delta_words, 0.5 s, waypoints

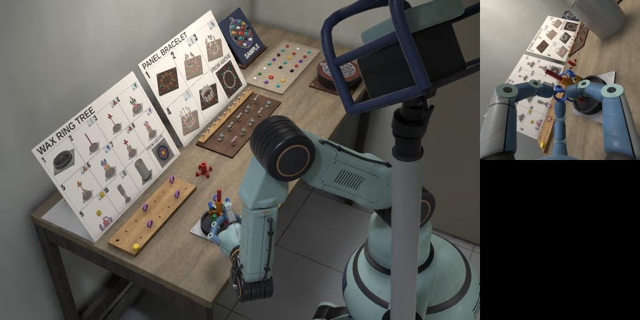R -26 1072 1038, -26 10 96, 9 99 -8, 20, tips 0 -19 131, 16 9 132, -15 9 132. Base. Camera 1186, 1 65 76, 100 -1 0

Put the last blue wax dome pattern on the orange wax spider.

R left 12 down 5 away 36 tipaway 1 close 2t500500500i499499499m501500500 B500500500
